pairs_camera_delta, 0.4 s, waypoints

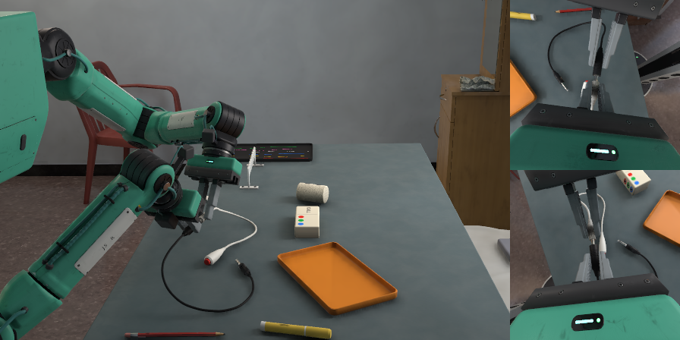R -131 112 1267, 27 51 82, 92 10 -37, 16. L -108 91 1318, -20 95 -24, -92 -10 38, 12. Camera 1482, -4 -94 -34

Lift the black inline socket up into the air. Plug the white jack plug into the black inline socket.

R: position x=+1 y=-1 z=+3 rotation rx=+0.4 ry=+0.0 rz=-0.2 grip=-15 | L: position x=-8 y=+7 z=-17 rotation rx=-0.6 ry=+0.0 rz=+0.3 grip=-12
